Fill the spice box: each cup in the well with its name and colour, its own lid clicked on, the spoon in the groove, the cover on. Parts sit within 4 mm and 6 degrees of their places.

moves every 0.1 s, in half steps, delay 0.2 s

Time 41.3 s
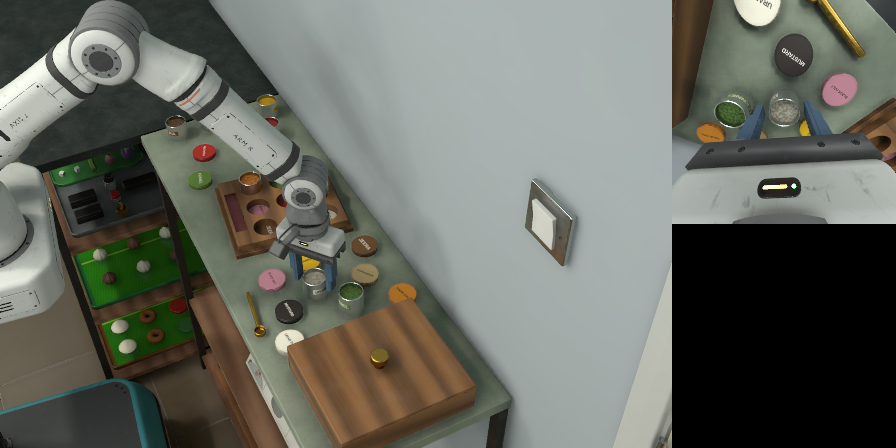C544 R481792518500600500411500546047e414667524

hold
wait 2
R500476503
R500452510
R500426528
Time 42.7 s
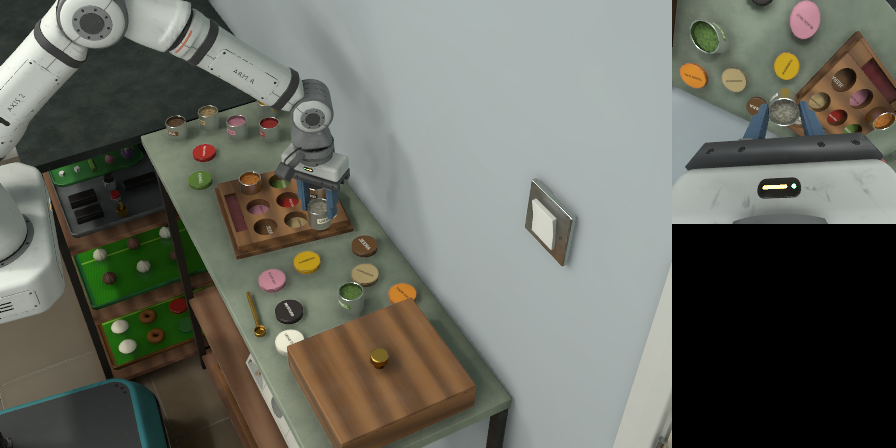C544 R484773550500600499411500546043e408660541

R506514563
R504512531
R500510510
hold
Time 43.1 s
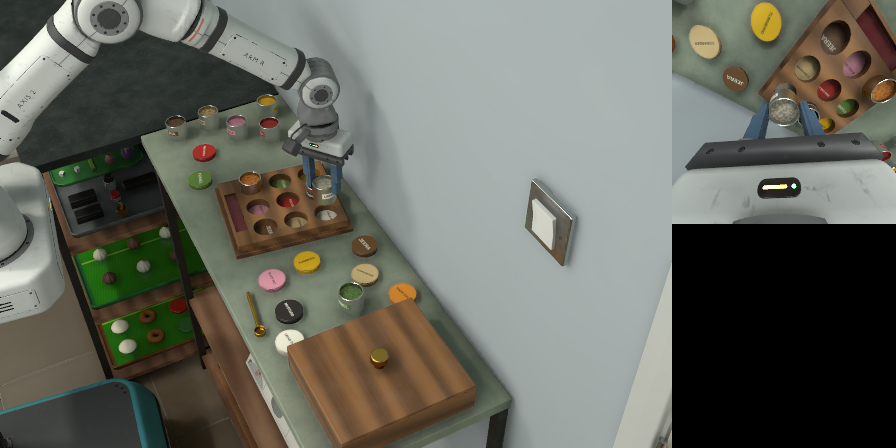C544 R486775565500600499411500546043e410664548

R498502499
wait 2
R500518500
R498536499
R498550499
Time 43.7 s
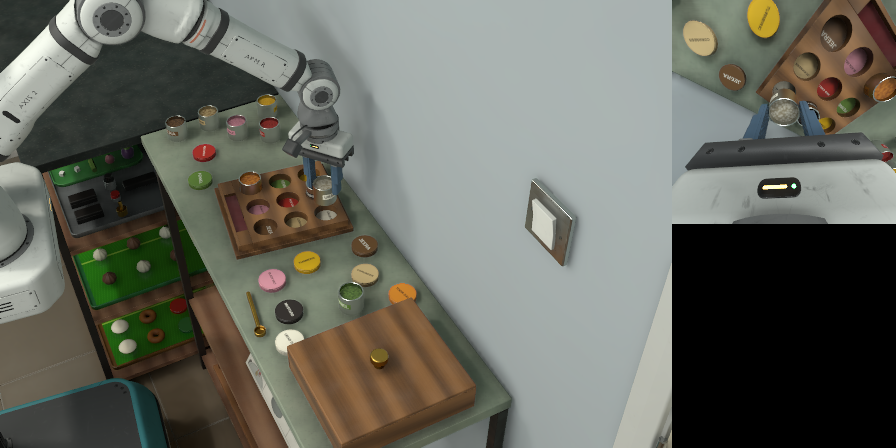C544 R486776565500600500411500546043e411665548

R500548500
R500540500
R500530500
R500518500
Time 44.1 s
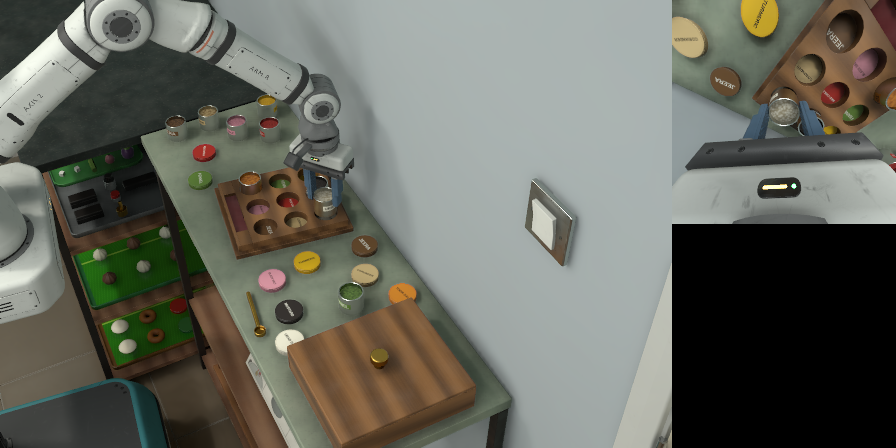C544 R486786565500600500411500546043e414669549

R500506500
hold
hold
R500502500500500500515
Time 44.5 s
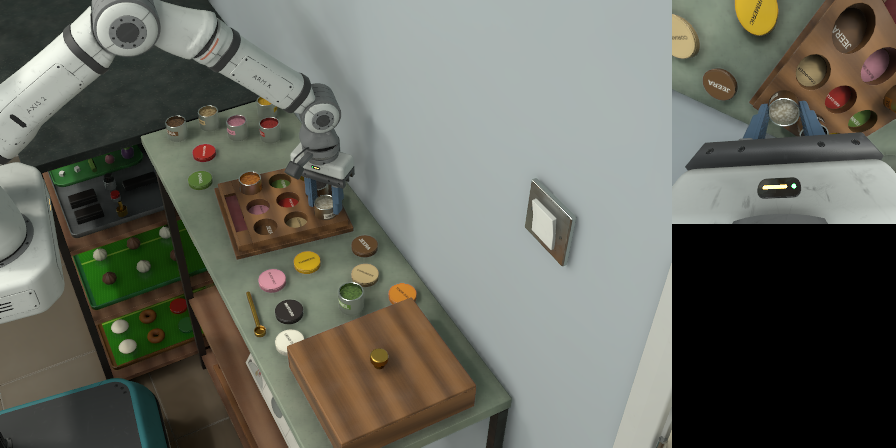C544 R486789565500600500411500546043e415670549

hold
hold
hold
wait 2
R499488502
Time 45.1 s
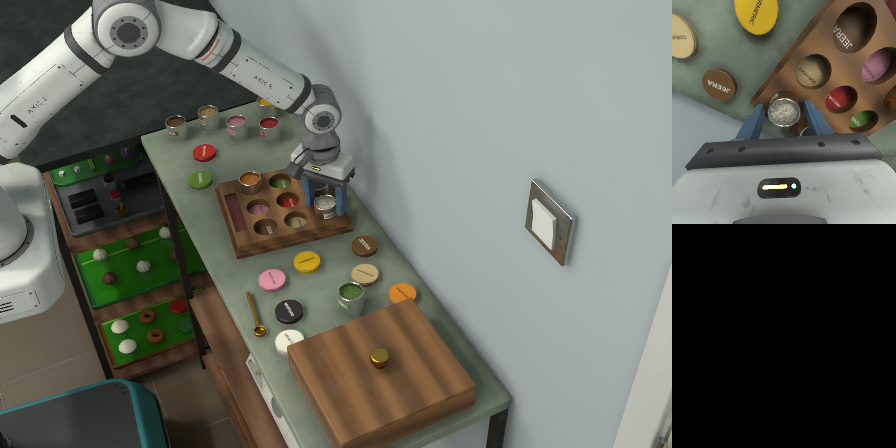C544 R486789565500600500411500546058e415670549

R498466503
R487452523
R472456555500502500500
R459474587500502500500
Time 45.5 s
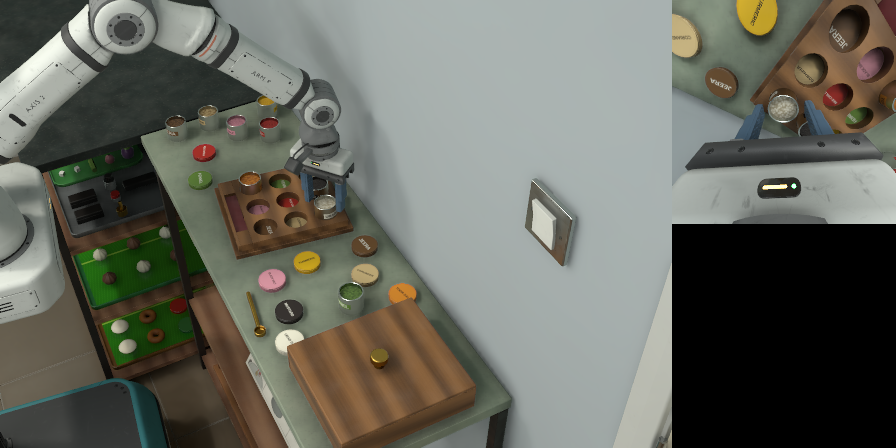C544 R485784566500600500411500546058e413667549

R451490604500502500500
R446498610500502500500
R446500610
R448500611502502501500
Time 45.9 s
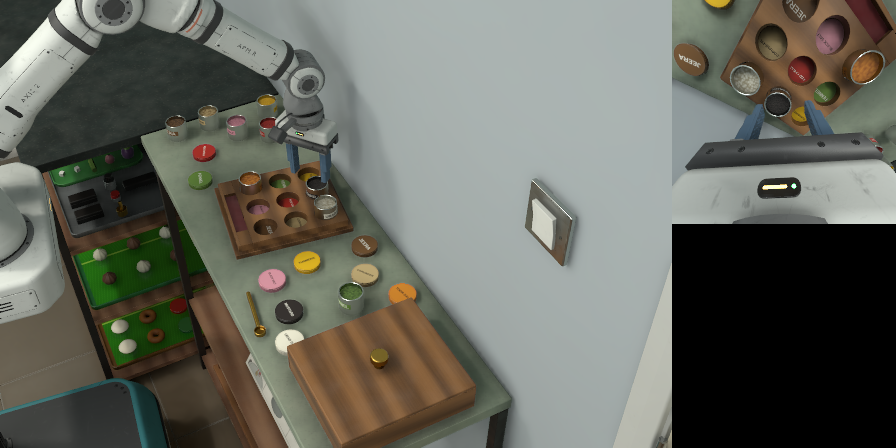C544 R476780585500600499412500548058e407664559

R446500610502502501500
R446500610
R445500612501502498500
R448500611501504498500
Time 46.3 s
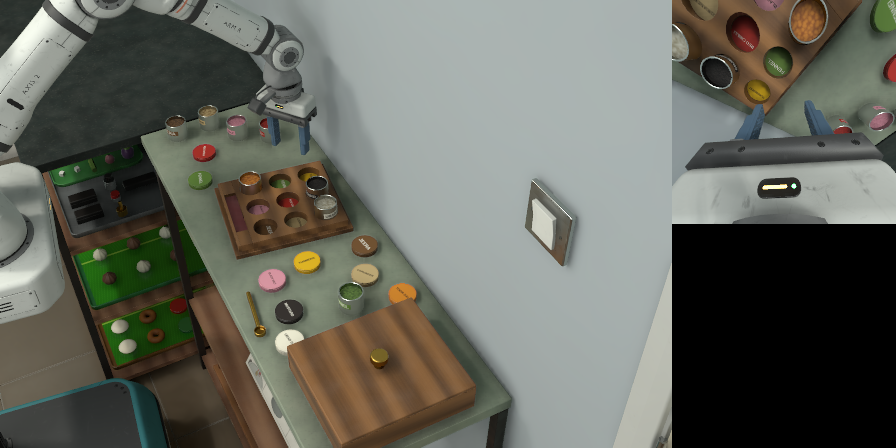C544 R465780608500600499413500549058e401664570

R450502608
R456508591502502501500
R468512566
R481512536
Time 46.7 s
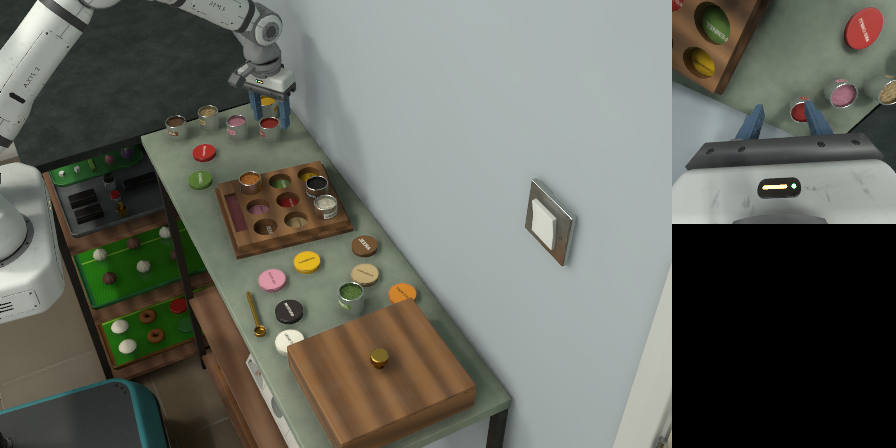C544 R456781629501600499414501551058e396667581

R493512515
R498510503
R500504500
hold
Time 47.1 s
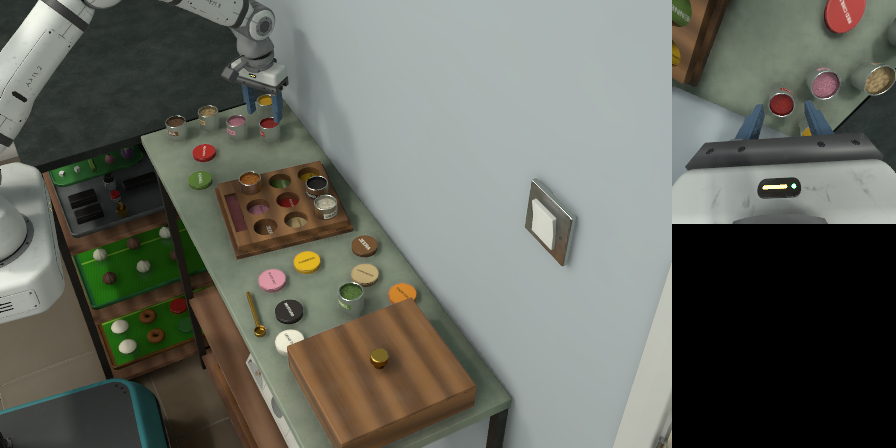C544 R453784634500600500414500551058e396670584

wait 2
R506518502
R512536504
R510544503
R506534502
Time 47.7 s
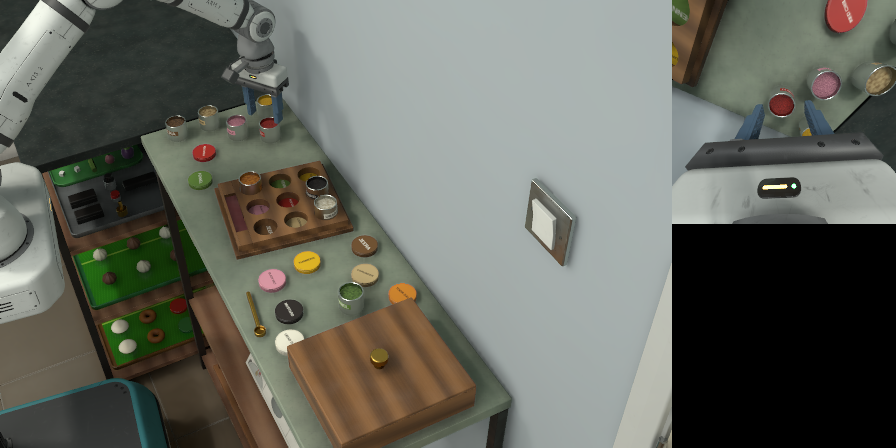C544 R454786634500600500414500551058e397672585

R500518500
hold
hold
R498498499500500500474
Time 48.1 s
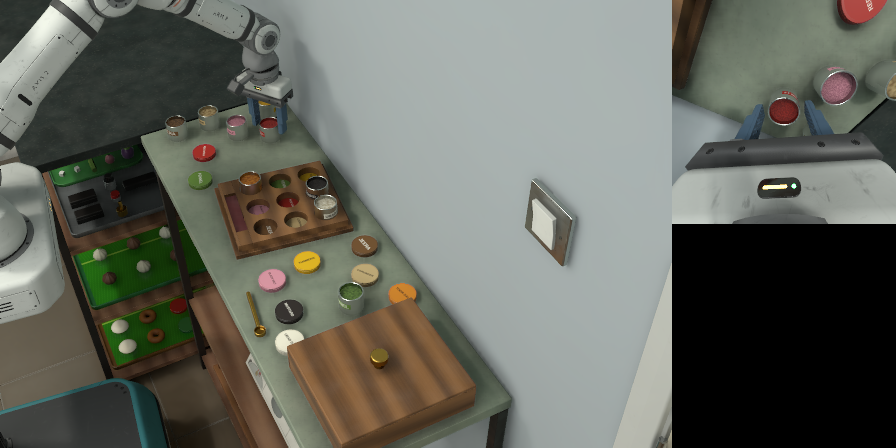C544 R455792634500600500414500551058e399675586

hold
hold
R500500500
hold
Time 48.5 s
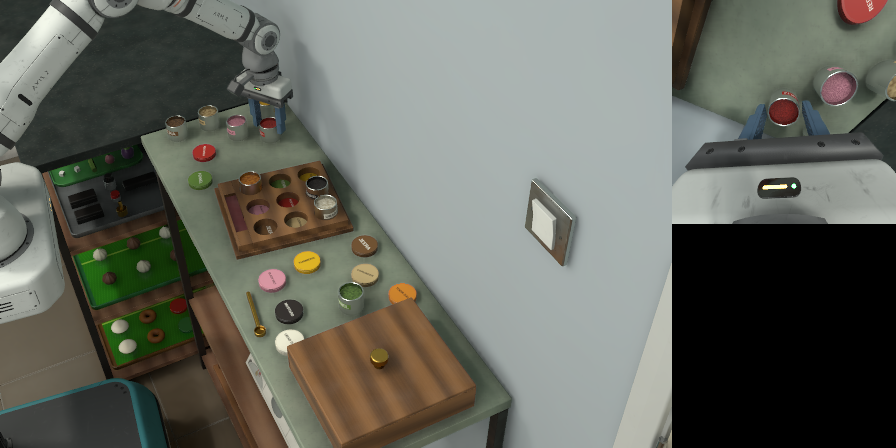C544 R455792634500600500414500551044e399675586

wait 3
R501480498
R501458493
R505434478
R507426459
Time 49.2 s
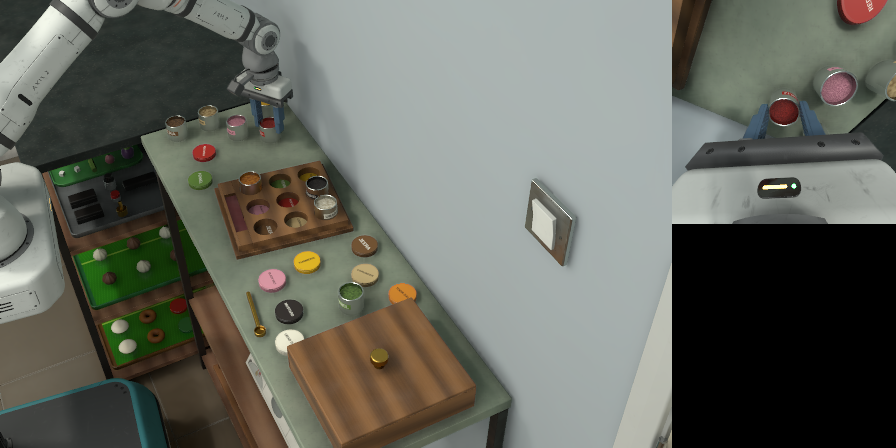C544 R455790634500600500414500551043e398673585

R513432439
R515448420499498502500
R520470404
R522484395500496500500
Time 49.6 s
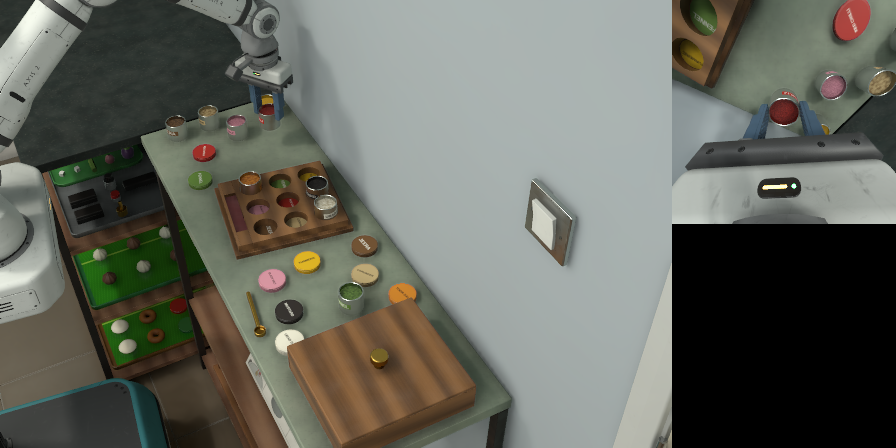C544 R457776625500600500414500551043e396663576

R523494391
R523496391498498499500
R523500391497498500500
R522500392
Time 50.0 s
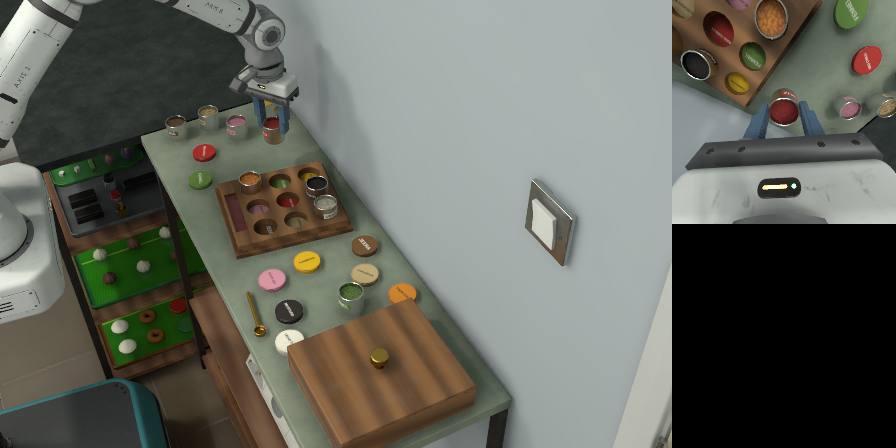C544 R461773604500600501413500549043e397657565

R522502395500498500500
R519504405
R515510430498498499500
R509514456
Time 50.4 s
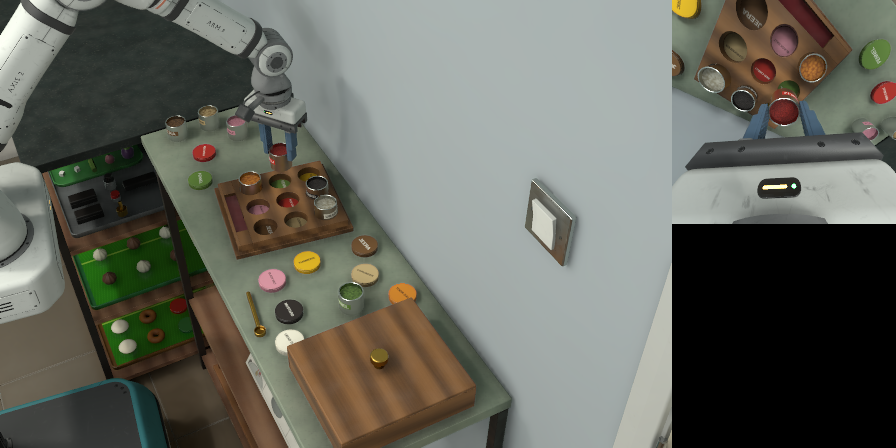C544 R465773583500600501412500547043e398654555

R505512481
R501510493
hold
hold
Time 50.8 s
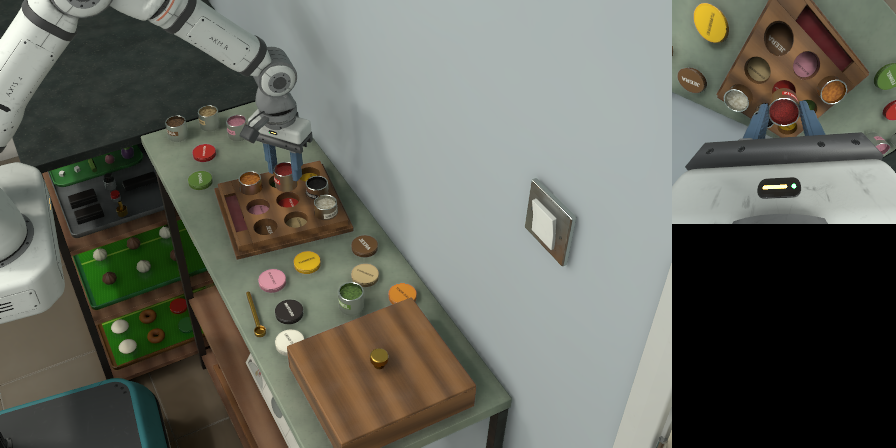C544 R467776575500600500412500547043e400655552

hold
hold
R499518502
R499536502
R500550500
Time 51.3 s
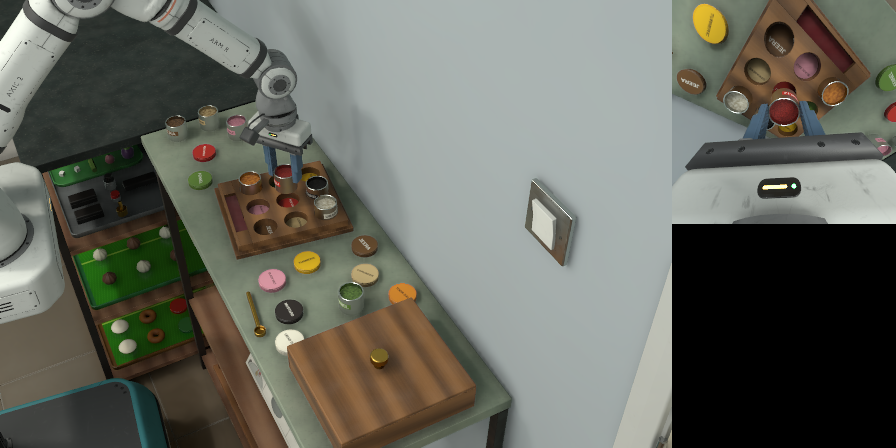C544 R467776575500600500412500547043e401656553

R500548500
R500540500
R500532500
R500516500
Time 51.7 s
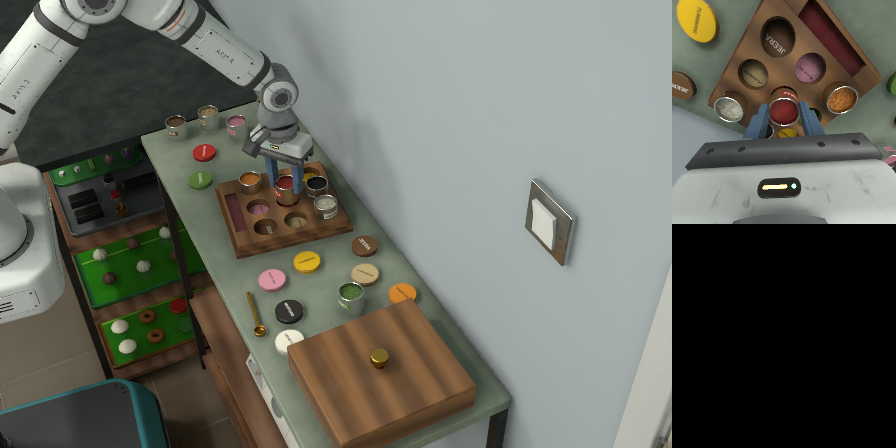C544 R467786575500600500412500547043e405660554

R498506499
hold
hold
R498504499502500501515
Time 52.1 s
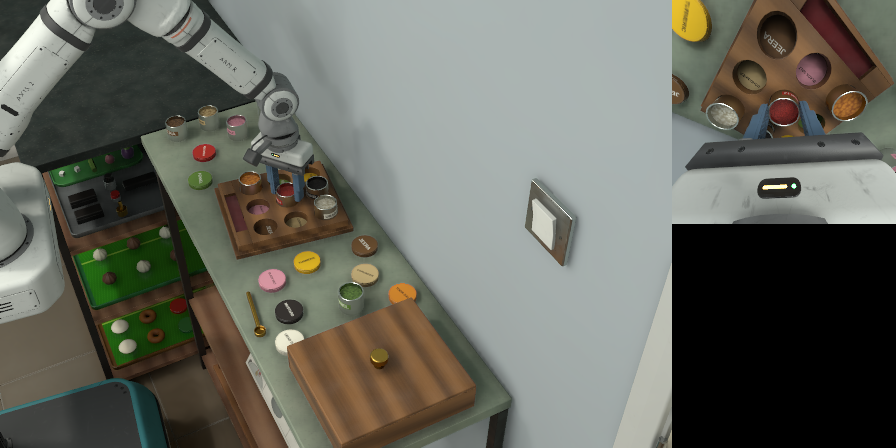C544 R467789575501600500412501547043e406661555

hold
hold
hold
hold
hold
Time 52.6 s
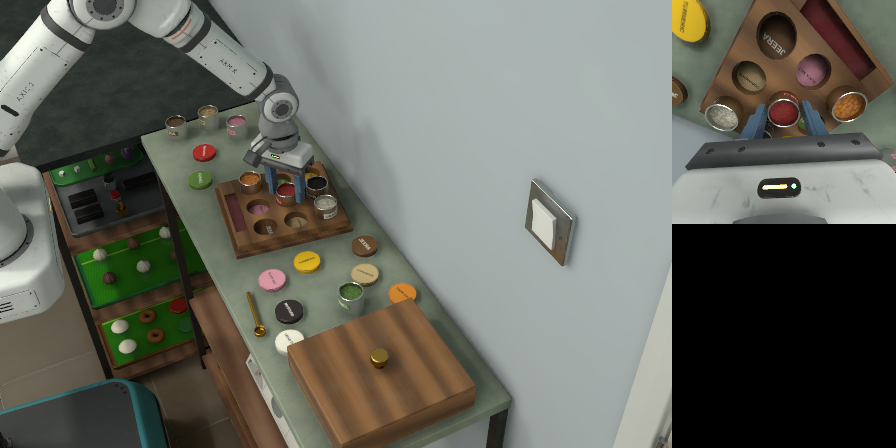C544 R467789575500600500412500547058e406662554

R499486502
R499466504
R489454520
R476458547
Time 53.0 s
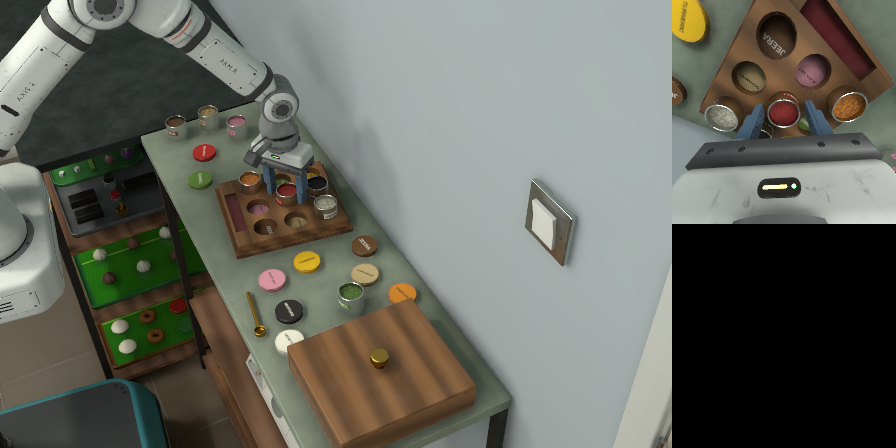C544 R467788575500600500412500547058e405660554

R460472576
R453488595
R449496603
R449500603
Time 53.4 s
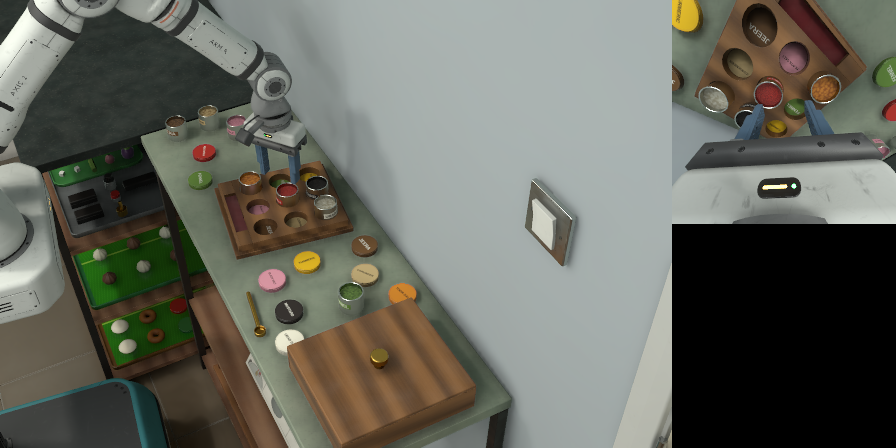C544 R461780586500600500412500547058e399656560

R449500603
R448500604
R448500604
R448500604
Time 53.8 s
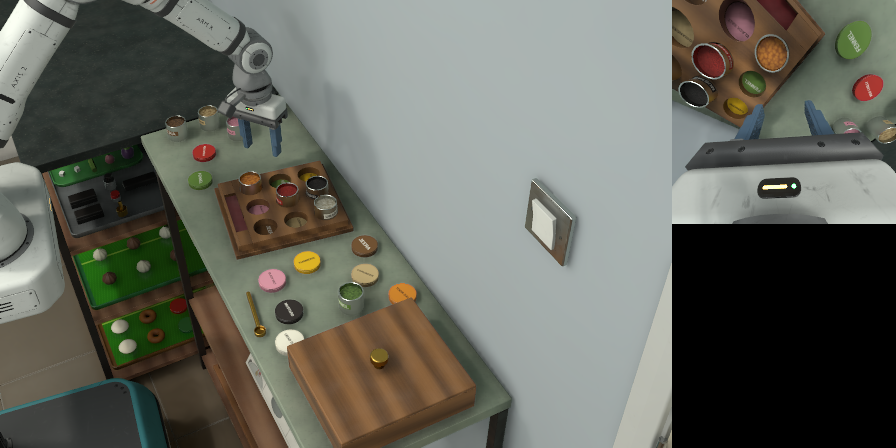C544 R451780606500600500412500547058e393657570

R451502601
R452504597
R461508579
R472510555
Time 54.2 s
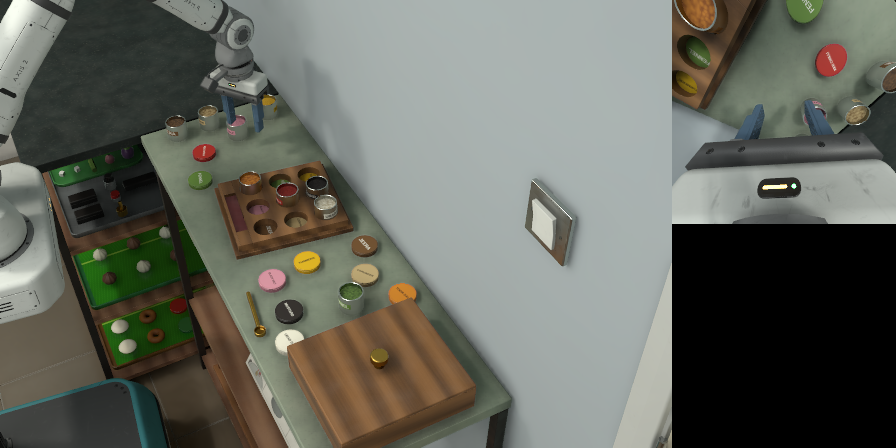C544 R441781627500600500412500547058e388660581

R485512529
R496510512
R499508502
hold
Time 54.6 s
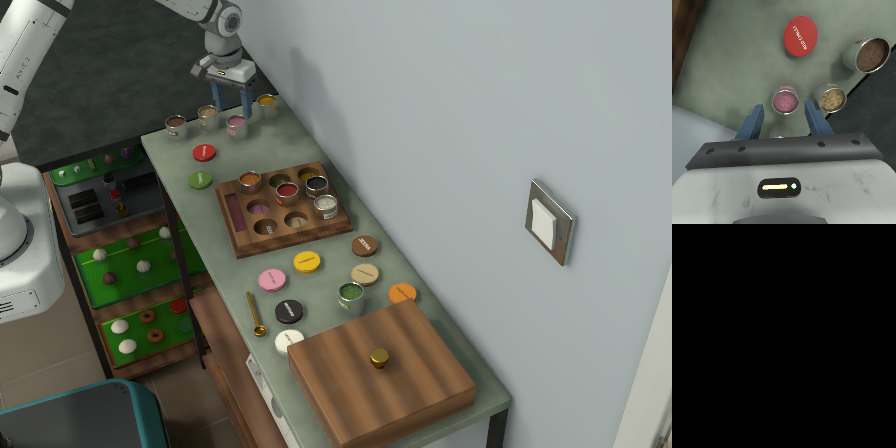C544 R436783637500600500412500547058e387663586

hold
hold
R501520498
R501538498
R501544498
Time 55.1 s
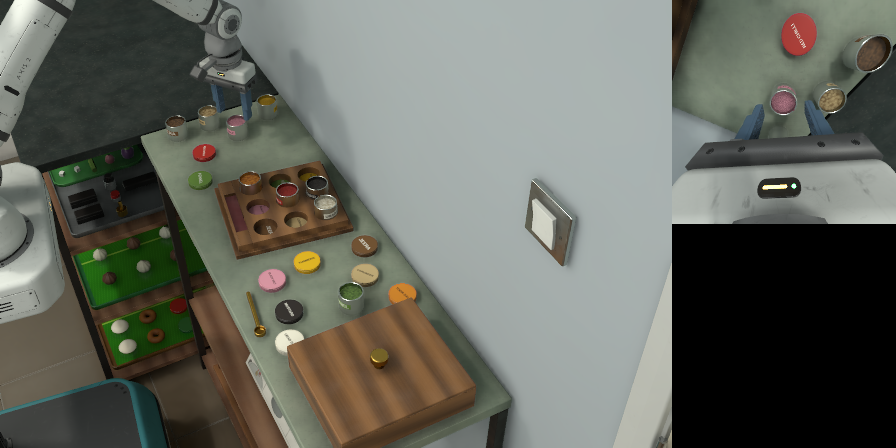C544 R436784637500600500412500547058e388664586

R502532501
R500518500
R500506500
hold
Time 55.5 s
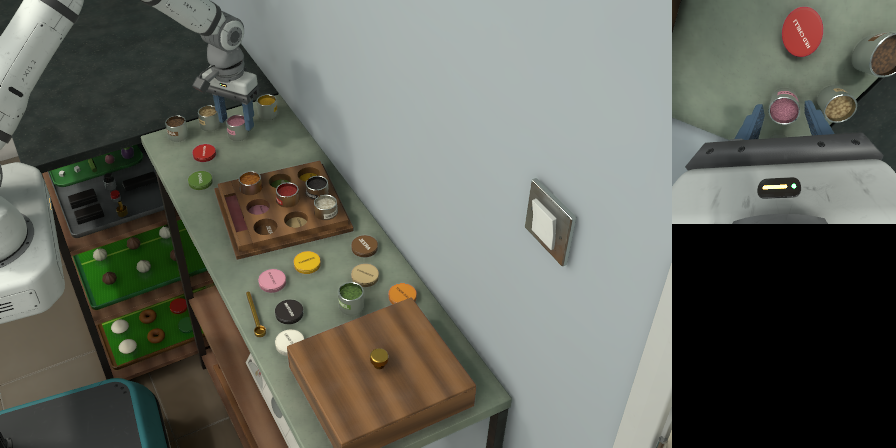C544 R437792637500600500412500547058e390668588

R498498499500500500474
hold
R500500500
hold
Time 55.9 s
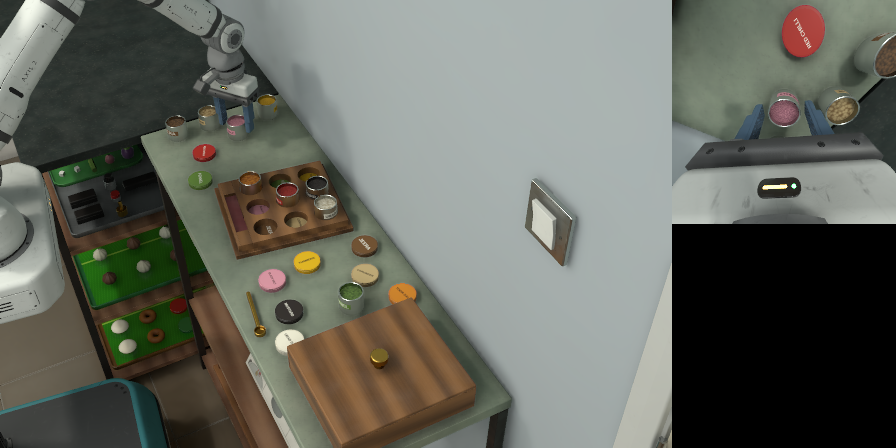C544 R437792637500600500412500547051e390668588

hold
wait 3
R500476497
R502452491
R506430477
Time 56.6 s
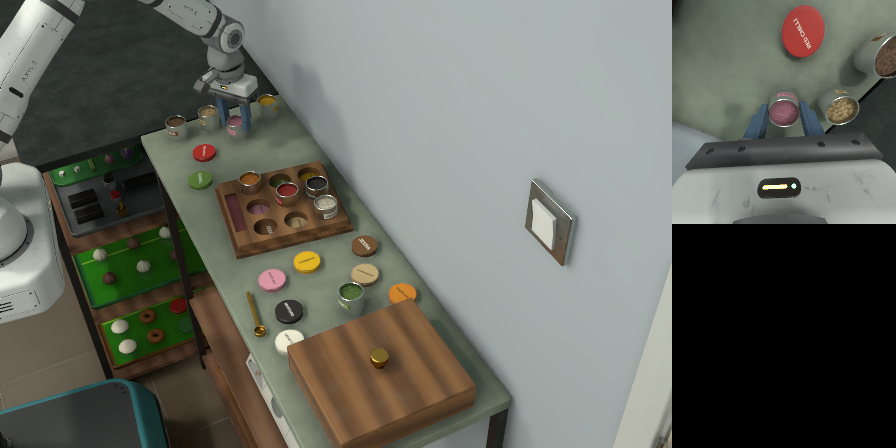C544 R437792637500600500412500547043e389667588

R509426456
R516434431
R519450411
R526472393
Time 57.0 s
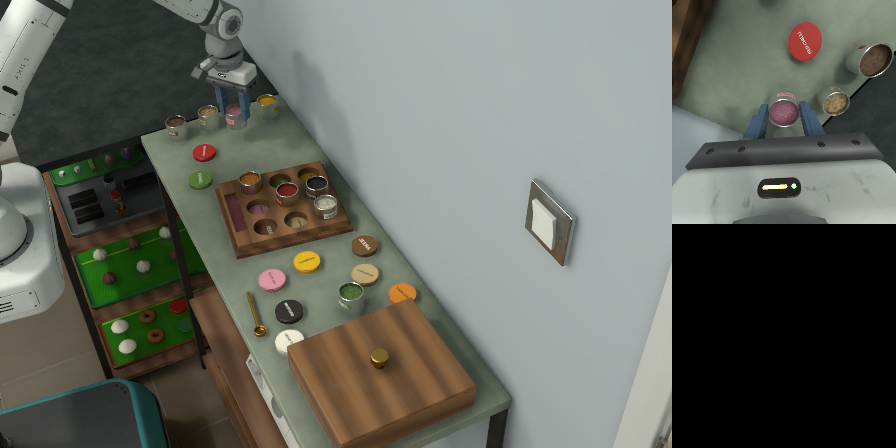C544 R438778631500600500412500547043e386658579

R528486384
R529496380
R527498381
R527500381
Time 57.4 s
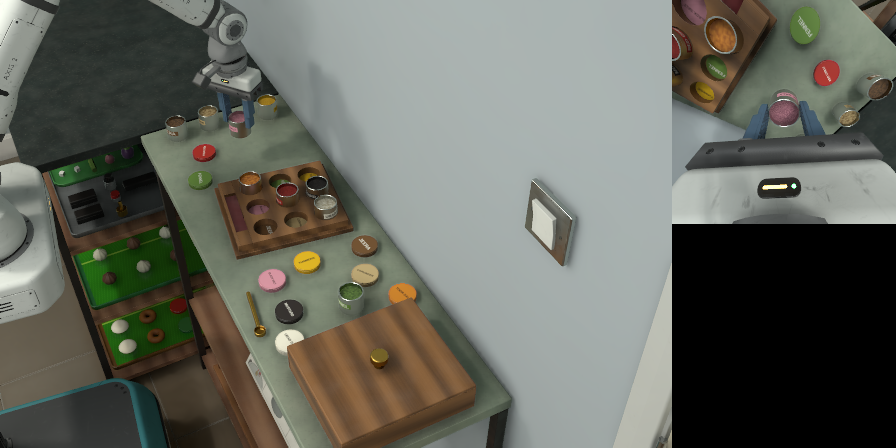C544 R443773610500600501412500547043e387651567

R527500379
R527502381
R526504390
R520510416
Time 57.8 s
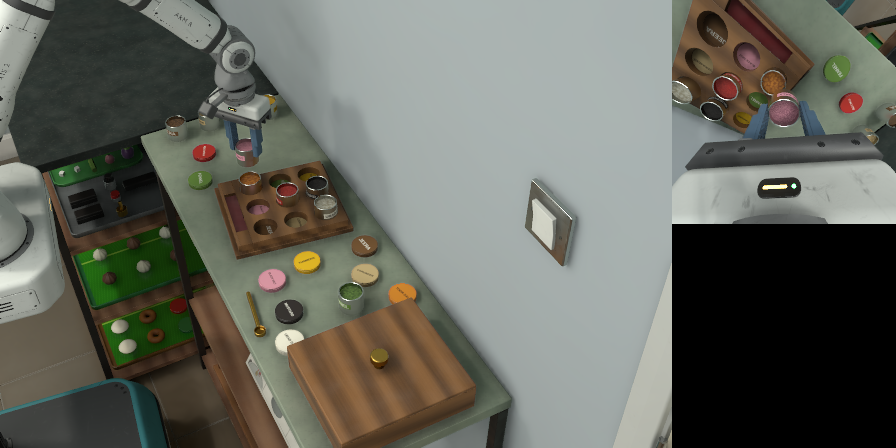C544 R448773586500600501412500547043e389648555

R513512444
R505514474
R502510491
R500506500
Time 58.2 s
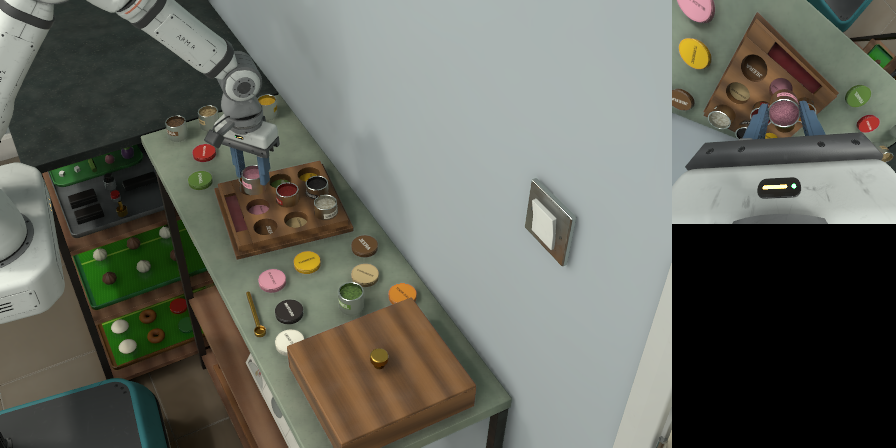C544 R452775570500600501412500547043e392648549

hold
hold
hold
R500518500
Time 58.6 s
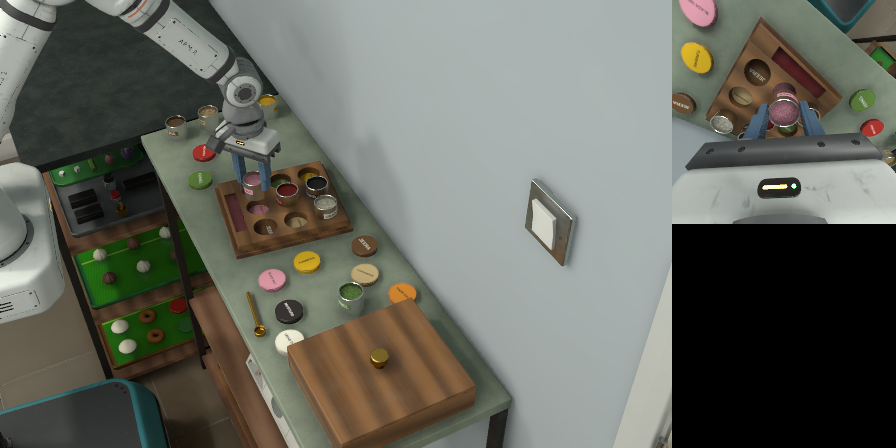C544 R452776570500600500412500547043e392648550

R500536500
R500550500
R500548500
R500540500
R500530500
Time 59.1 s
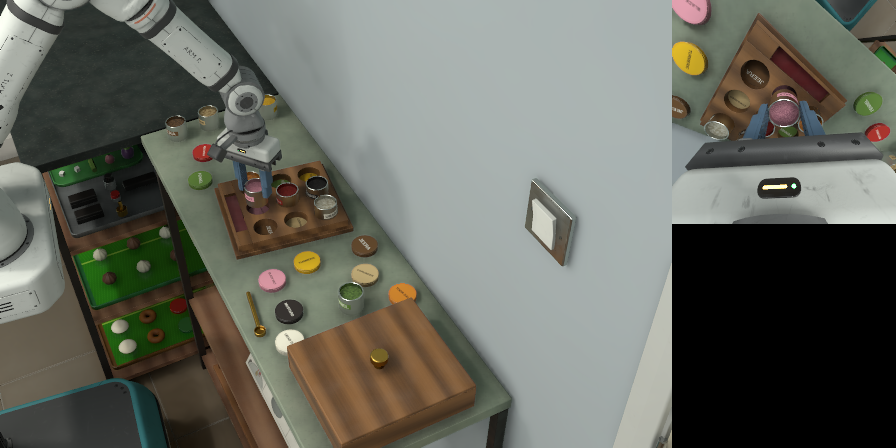C544 R452784570500600500412500547043e397652551

R500516500
hold
hold
R498502499499500502515
